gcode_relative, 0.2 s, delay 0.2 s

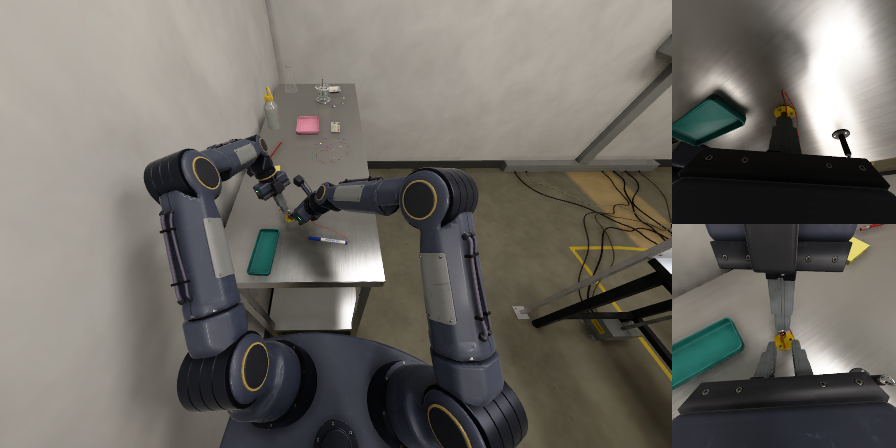R 539 228 894, 26 64 -72, 93 -37 0, 22. L 557 270 895, -21 -33 -92, 85 -53 0, 0. Camera 49 12 1494, 61 8 -79, 14 -99 0

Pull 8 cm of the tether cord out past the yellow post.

T1 G91 G1 X1.1 Y1.7 Z-1.6 A0.0 B0.0 C0.0 S8.8
